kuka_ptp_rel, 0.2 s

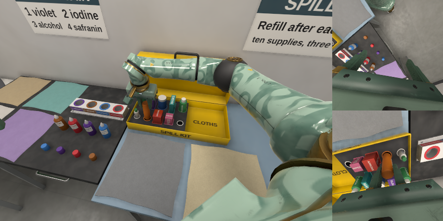R joints 81 31 -84 79 -144 105 -122, 567 -211 118, 12 -12 -99, 68 73 0, 29. L joints 108 43 -87 95 145 -126 98, 485 226 319, 0 0 -100, 0 100 0, 110. Torso joints 381. Base. Head -31 46. Camera 120 -42 569, 59 -36 -72, -52 -85 0

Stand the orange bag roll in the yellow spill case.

R: PTP_REL {A1 -0.34, A2 0.02, A3 -0.01, A4 -0.17, A5 -0.04, A6 -0.43, A7 0.09}
R: GRIP(23.0)
